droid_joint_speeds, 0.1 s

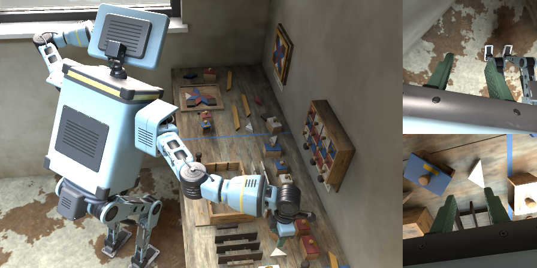R joints 112 130 -78 56 -88 98 -22, -51 -825 90, 0 1 -100, -78 -63 -1, 44. L joints -36 112 81 122 105 -96 40, 415 318 114, -1 -1 -100, -25 -97 1, 49. Torso joints 352. Base. Camera -800 -956 1211, 63 38 -68, 53 -85 2

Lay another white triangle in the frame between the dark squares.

[-0.03, -0.06, 0.01, -0.20, 0.00, -0.01, -0.13, 0.60, 0.00, 0.00, 0.00, 0.00, 0.00, 0.00, 0.00, 0.55, 0.001, 0.000, 0.000, 0.00]
